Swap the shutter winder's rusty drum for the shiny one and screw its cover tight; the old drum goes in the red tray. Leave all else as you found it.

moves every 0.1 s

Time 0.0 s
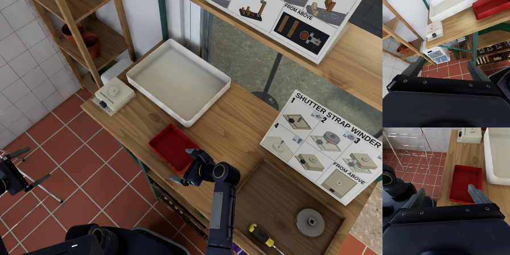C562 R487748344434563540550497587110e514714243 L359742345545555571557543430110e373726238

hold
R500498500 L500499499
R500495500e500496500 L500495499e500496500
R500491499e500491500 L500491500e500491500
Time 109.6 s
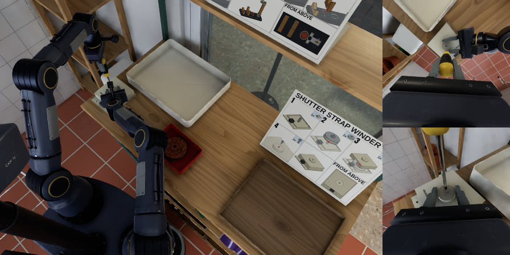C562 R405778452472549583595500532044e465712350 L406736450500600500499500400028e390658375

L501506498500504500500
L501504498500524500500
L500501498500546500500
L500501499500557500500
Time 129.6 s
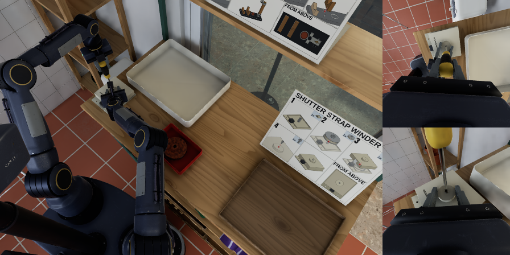C562 R405778452472549583595500532044e465712350 L406738450500600500585500552028e369665382

L501501499499556500500
L500501499499537500500
L500501498500513500500
hold
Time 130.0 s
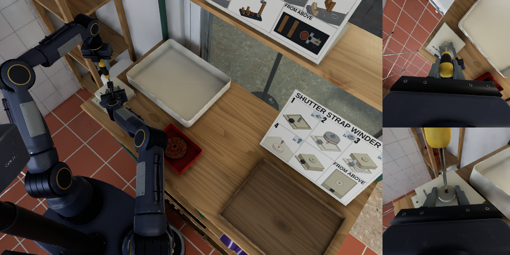C562 R405778452472549583595500532044e465712350 L406738450500600500600500491028e367667383

hold
L500495498
L500491498500496500500
L500490498500476500500
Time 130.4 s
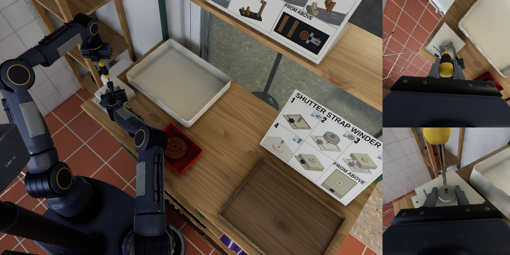C562 R405778452472549583595500532044e465712350 L406736450500600500600500493028e367666383

L500494499500454500500
L501496499500443500500
L501498499500441500500
L501498498501440500500
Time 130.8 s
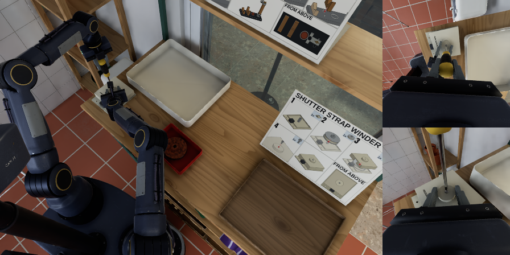C562 R405778452472549583595500532044e465712350 L406735450500600500578500563028e371664381

L500499498501441500500e505498499
L500499498500441500500
L500499499500440500500
L501498499500441500500
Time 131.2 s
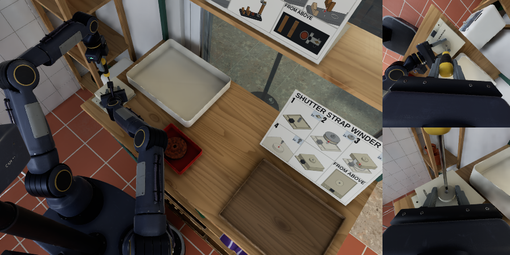C562 R405778452472549583595500532044e465712350 L406735450500600500502500600028e373663380

L501498498500441500500
L500499499500440500500
L500499499500440500500
L500499498500441500500
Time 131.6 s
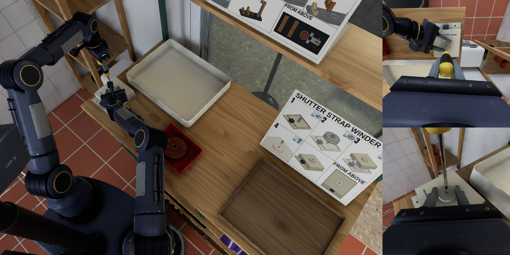C562 R405778452472549583595500532044e465712350 L406735450500600500425500566028e377661379

L500498498500440500500
L501498498500441500500
L501499499500441500500
L500499499500441500500
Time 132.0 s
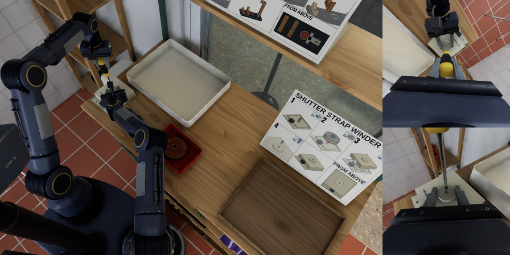C562 R405778452472549583595500532044e465712350 L407735450500600500401500485028e381659378

L500499499500440500500
L500499498501441500500
L501499498500440501500
L500498498500440500500
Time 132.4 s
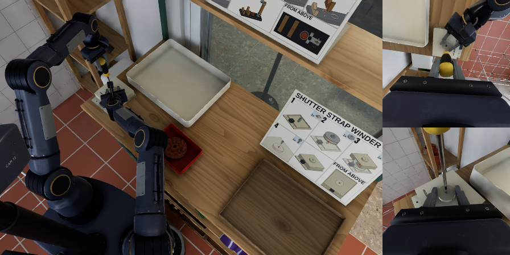C562 R405778452472549583595500532044e465712350 L406735450500600500448500415028e385658376

L500499499500444500500
L500499499500465500500
L501499499500486500500
hold
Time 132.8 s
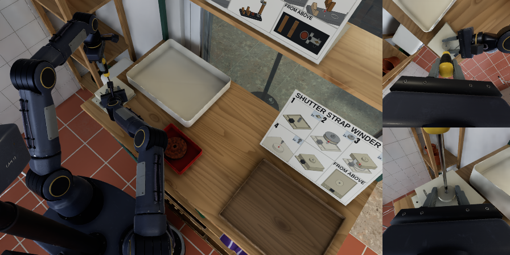C562 R405778452472549583595500532044e465712350 L407735450500600500499500400028e388658376

hold
L500502498e497502502
L499505499e497502503
L499507499e499503503
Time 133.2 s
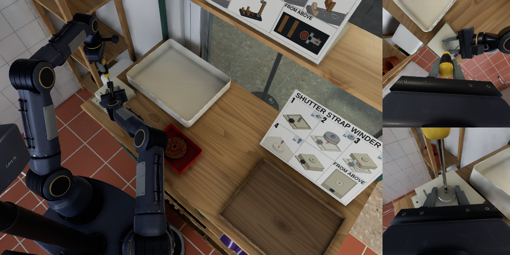C562 R405778452472549583595500532044e465712350 L406736450500600500499500400028e387658376

L501506498500504500500e500503503
L501503498500524501500
L500501498500546501500
L499501499500558500500
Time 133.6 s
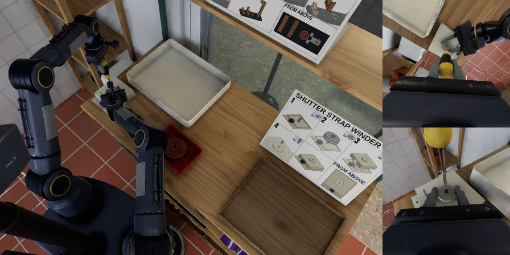C562 R405778452472549583595500532044e465712350 L407738450500600500466500406028e386659377

L499501499500559500500
L500501499500560500500
L500501499501561500500
L500501498501561500500
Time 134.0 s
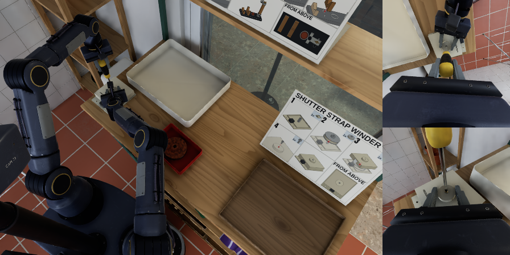C562 R405778452472549583595500532044e465712350 L406738450500600500406500465028e382660378

L500501499501560500500
L500501499500559500500
L500501499500559500500
L501501499501560500500
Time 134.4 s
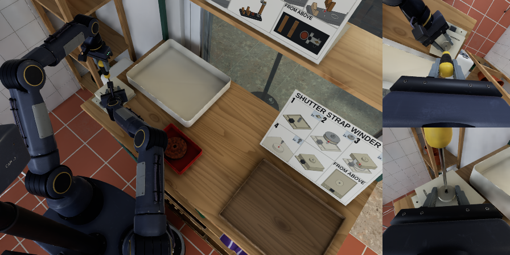C562 R405778452472549583595500532044e465712350 L406738450500600500413500549028e378661379

L501501499501560500500
L501501499500561500500
L500501499500560500500
L500501499500559499500
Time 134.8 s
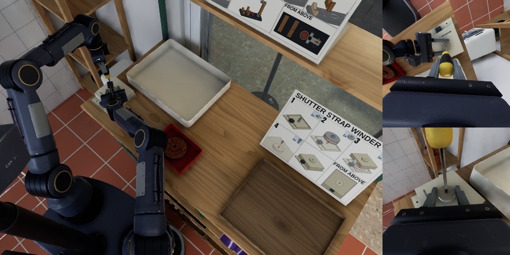C562 R405778452472549583595500532044e465712350 L406738450499600500472500596028e374663380

L500501498500560499500e488507505
L501501498500561500500
L501501498500560500500
L500501498500560500500
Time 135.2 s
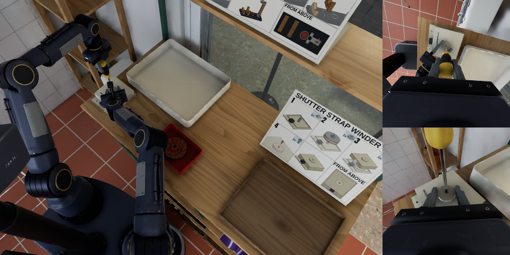C562 R405778452472549583595500532044e465712350 L406738450499600500564500577028e370665382

L500501498500560499500
L500501499500561499500
L501501499500557500500
L501501499500537500500
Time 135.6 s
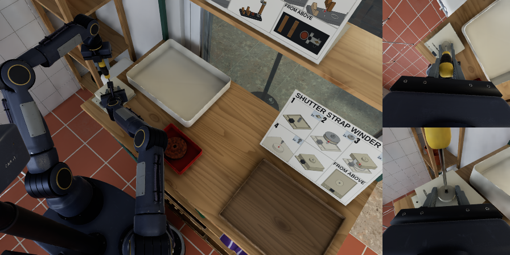C562 R405778452472549583595500532044e465712350 L406738450500600500600500503028e367667383

L500501498
L500501498500503500500
hold
L500500499
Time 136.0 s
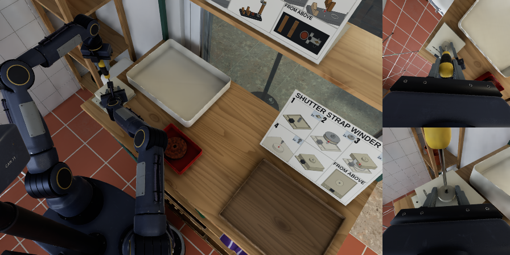C562 R405778452472549583595500532044e465712350 L406738450500600500600500490028e367667383

L500495499
L500491498500496500500
L501490498500476500500
L501494498500454500500
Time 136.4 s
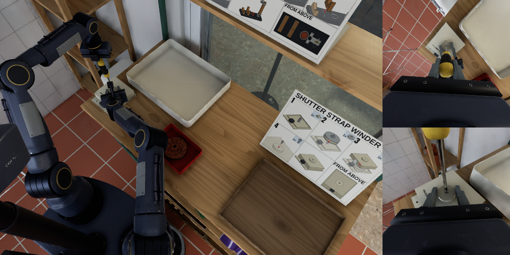C562 R405778452472549583595500532044e465712350 L406736450500600500600500497028e368666382

L500497499500443500500
L500498499500441500500e506497499
L500498499500441500500
L501498499500440501500
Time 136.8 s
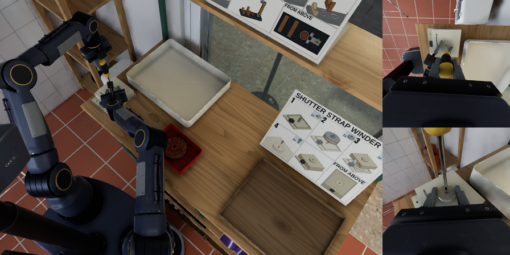C562 R405778452472549583595500532044e465712350 L406735450500600500571500570028e370664381

L501499498500439501500
L500499498501442500500
L500499498501441500500
L500499499500441500500
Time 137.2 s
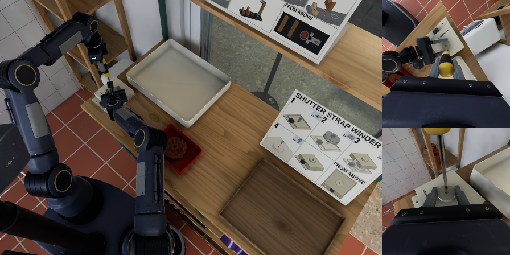C562 R405778452472549583595500532044e465712350 L406735450500600500480500598028e374662380

L501499499500441500500
L500498499500440500500
L500498498500441500500
L500498498500441500500
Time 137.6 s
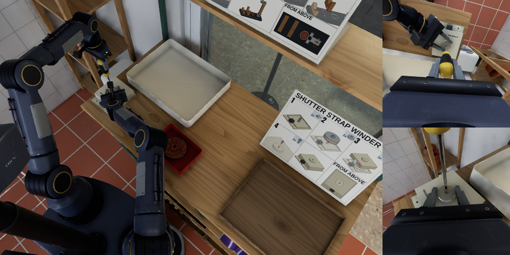C562 R405778452472549583595500532044e465712350 L406735450500600500413500549028e378660379

L501499498500440500500e506499500
L501499499500441500500
L500499499500440500500
L500499499501441500500
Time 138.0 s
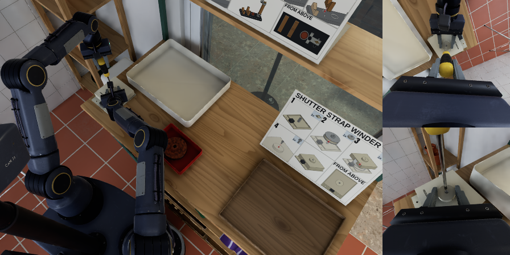C562 R405778452472549583595500532044e465712350 L406735450500600499407500464028e381659378

L500499499501440500500
L500498498500441500500
L501498498500441500500
L501499498500445500500
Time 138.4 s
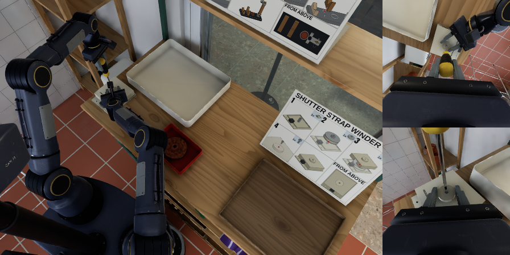C562 R405778452472549583595500532044e465712350 L406735450500600500468500405028e385658376

L500499499500465500500
L500499499
hold
hold
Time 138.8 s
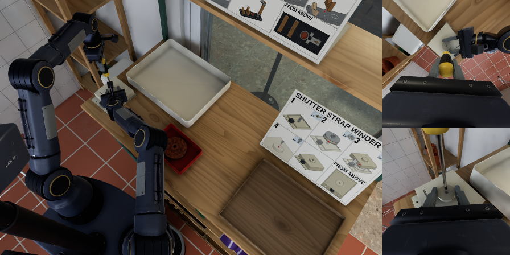C562 R405778452472549583595500532044e465712350 L406735450500600500498500400028e387658376

L501502498
L501505498500499500500
L500507499
L500506499500504500500
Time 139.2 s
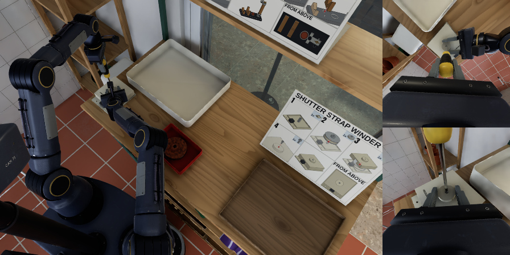C562 R405778452472549583595500532044e465712350 L407737450500600500499500400028e387658377

L500503498500523500500
L500501498501544500500
L500501498500554500500
L500501499500557500500
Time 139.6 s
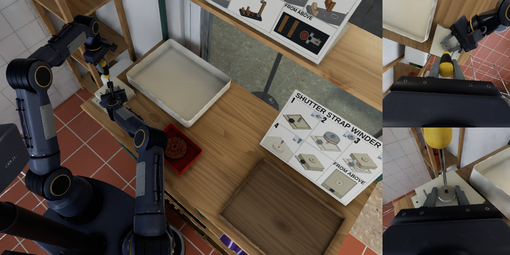C562 R405778452472549583595500532044e465712350 L406738450500600500449500414028e385659377

L500501499500556500500
L500501499500557500500
L500501499501556500500
L500501499501558500500
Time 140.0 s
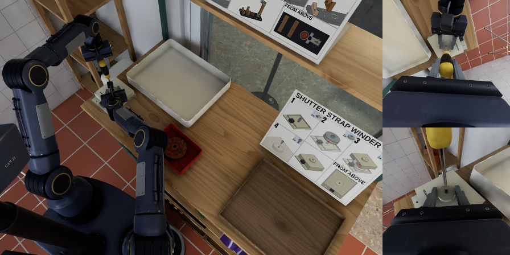C562 R405778452472549583595500532044e465712350 L406738450500600500402500479028e381660378

L500501499500557500500
L500501499500556500500e489506504
L500501499501557500500
L500501498501557500500
